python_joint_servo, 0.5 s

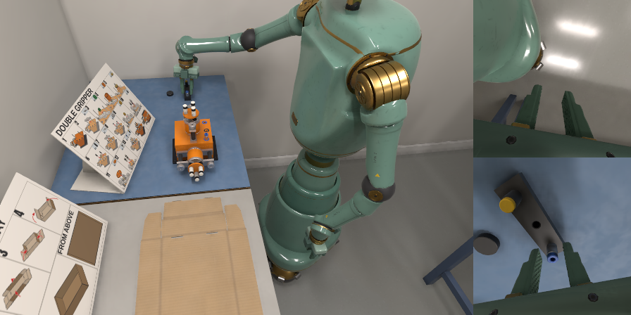R joints 46 39 -27 53 89 -101 -49, 531 -434 841, 6 20 -98, -96 28 0, 30. L joints -12 19 -35 50 18 -30 36, 74 282 483, 0 0 -100, 2 100 0, 30. Torso joints 377. Base. Camera 512 805 1638, -13 -69 -71, -99 16 3
right.servo_j([0.799, 0.679, -0.471, 0.926, 1.561, -1.769, -0.851])
right.gripper.move(0.030)
left.servo_j([-0.215, 0.326, -0.609, 0.879, 0.316, -0.522, 0.629])
left.gripper.move(0.030)
torso.move(0.377)
base.move(0.000, 0.000, 0.000)

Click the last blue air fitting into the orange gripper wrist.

right.servo_j([0.801, 0.676, -0.472, 0.920, 1.558, -1.765, -0.857])
right.gripper.move(0.000)
